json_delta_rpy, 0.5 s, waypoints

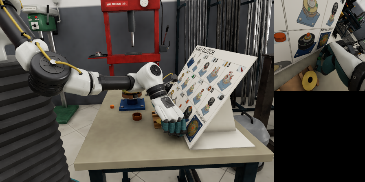R 304 -639 849, 0 0 -100, -28 -96 0, 5, tips 18 32 106, 18 60 108, 7 43 74, -10 40 66, -22 39 59. Base. Camera -140 -889 1185, 70 64 -32, 66 -75 -5

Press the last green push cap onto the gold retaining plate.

{"arm": {"position": {"x": 0.1, "y": 0.1, "z": 0.6}, "rotation": {"roll": 0.0, "pitch": -0.5, "yaw": 0.6}, "grip": 0.00, "thumb": {"thumb_x": 1.9, "thumb_y": 14.3, "thumb_z": -7.8}, "index": {"index_x": 3.3, "index_y": -15.5, "index_z": -8.5}, "middle": {"middle_x": 0.0, "middle_y": 0.0, "middle_z": -3.0}, "ring": {"ring_x": 0.0, "ring_y": 0.0, "ring_z": -3.0}, "little": {"little_x": 1.0, "little_y": 0.0, "little_z": -2.0}}, "base": {"forward": -0.1, "left": -0.1, "turn_left": 0.0}}
